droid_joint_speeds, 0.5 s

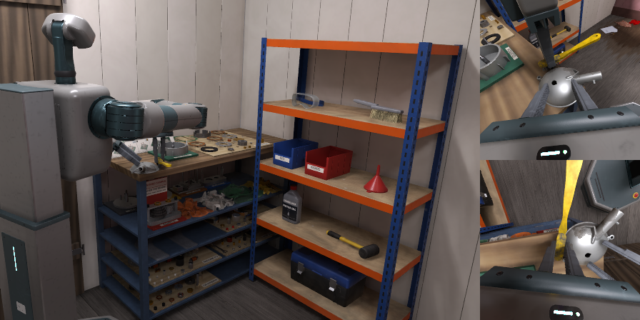R joints 84 -2 -90 69 -97 88 16, 636 123 905, 1 0 -100, -83 56 -1, 21. L joints 89 64 -117 128 -139 23 39, 555 187 905, 47 -60 -65, -79 -62 0, 58. Torso joints 709. Base. Camera -822 -1152 1470, 84 47 -28, 50 -86 4

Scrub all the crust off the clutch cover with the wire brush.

[-0.01, -0.19, 0.03, -0.37, -0.01, 0.01, -0.17, 1.00, 0.01, 0.00, -0.01, 0.00, 0.01, -0.01, -0.01, 0.55, -0.002, 0.000, 0.000, 0.000]
